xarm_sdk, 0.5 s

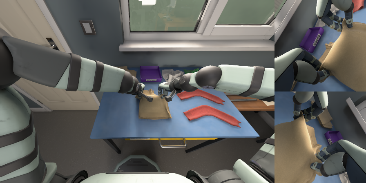R 462 -142 913, -2 0 -100, 89 46 -2, 3, tips 14 30 105, 18 47 106, 4 46 106, -11 41 103. L 459 -18 915, 0 0 -100, -94 34 0, 3, tips 14 -33 104, 14 -50 105, 3 -47 105, -10 -43 102. Base. Head 0 49. Camera 132 -1 1329, 66 0 -75, 0 -100 0
right.set_servo_cartesian([462.1, -142.1, 913.4, -179.1, -0.3, 117.6])
right.set_gripper_position(36)
right.move_thumb(14.1, 30.4, 104.5)
right.move_index(18.5, 47.0, 106.0)
right.move_middle(4.4, 45.9, 105.7)
right.move_ring(-11.0, 41.5, 102.9)
left.set_servo_cartesian([459.2, -18.0, 914.9, 179.8, -0.2, -110.0])
left.set_gripper_position(30)
left.move_thumb(14.3, -32.8, 104.1)
left.move_index(13.6, -49.6, 105.1)
left.move_middle(2.9, -47.1, 104.9)
left.move_ring(-10.3, -43.5, 102.2)
base.move(0.0, 0.0, 0.0)
head.move(0.0, 48.7)

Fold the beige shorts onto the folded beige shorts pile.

right.set_servo_cartesian([464.4, -141.0, 965.0, -186.5, 3.3, 115.7])
right.set_gripper_position(0)
right.move_thumb(17.1, 60.9, 88.2)
right.move_index(15.9, 26.3, 96.0)
right.move_middle(4.2, 36.8, 100.7)
right.move_ring(-10.1, 39.8, 102.1)
left.set_servo_cartesian([462.6, -18.6, 966.7, 187.3, 2.7, -111.3])
left.set_gripper_position(0)
left.move_thumb(17.1, -61.3, 89.1)
left.move_index(16.8, -30.4, 97.1)
left.move_middle(4.1, -39.3, 101.1)
left.move_ring(-10.6, -43.4, 102.0)
base.move(0.0, -0.1, 0.0)
